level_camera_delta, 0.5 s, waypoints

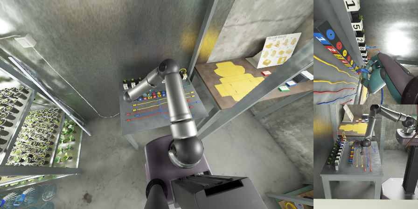R -40 724 559, 76 64 8, -2 -11 99, 0, tips 18 36 106, 19 57 108, 6 45 62, -10 43 56, -22 42 51. Base. Head -12 58. Camera 854, 0 85 53, 100 0 0

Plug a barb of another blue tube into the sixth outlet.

R598531579494470459500t504527480i506475479m500500500r500500500l500500500 B500500500
